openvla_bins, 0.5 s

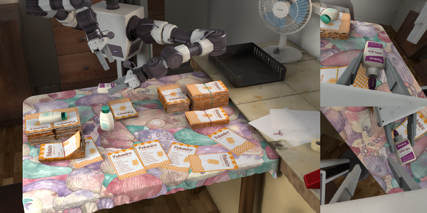R -228 -189 1863, 38 83 42, -16 50 -85, 73. L -215 -80 1805, -89 37 27, 6 -50 87, 55. Camera 902, -2 -86 -50

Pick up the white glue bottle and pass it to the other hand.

129 129 127 130 128 129 180 95 141 175 129 152 142 111
